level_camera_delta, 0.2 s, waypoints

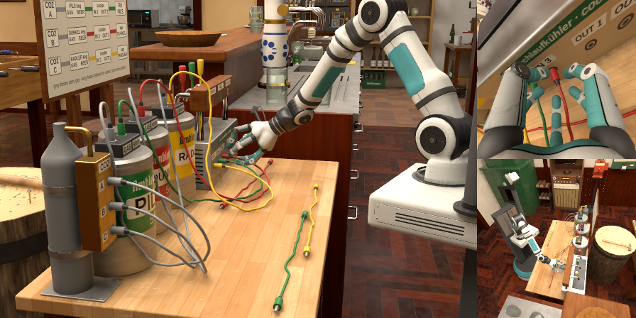R -8 464 1729, -79 59 17, 58 81 -12, 46, tips 0 -31 146, 30 -10 146, 18 25 147, -18 25 146, -30 -10 146. Base. Camera 547, 0 27 96, 100 0 0

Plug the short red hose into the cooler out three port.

R526480495500500500502t500499500i501499500m501501500r499501500l499500500 B500500500
